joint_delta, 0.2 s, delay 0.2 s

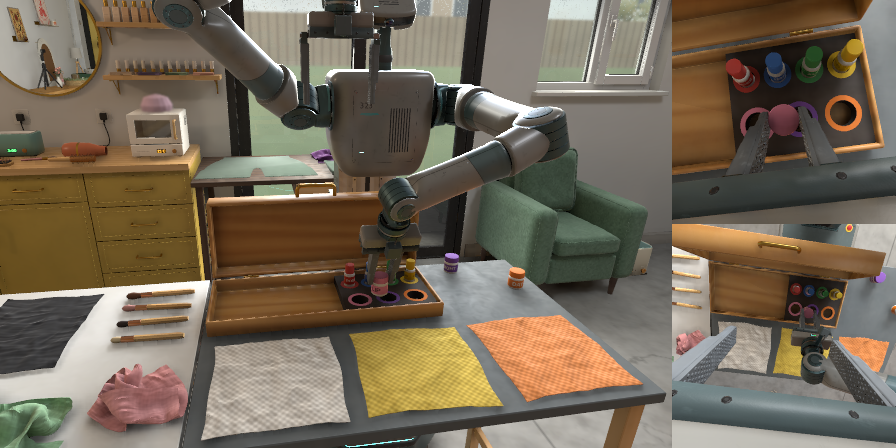R joints 136 41 -93 118 -47 98 -101, 405 -180 511, 0 0 -100, 0 100 0, 128. L joints 89 4 -111 93 -65 71 -99, 432 -77 89, -42 0 -91, -1 100 0, 39. Torso joints 746. Base. Camera 1376 -341 600, -92 15 -36, 16 99 1

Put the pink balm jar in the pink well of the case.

R500499500500500500500500 L486449510444503507501492 B500500500
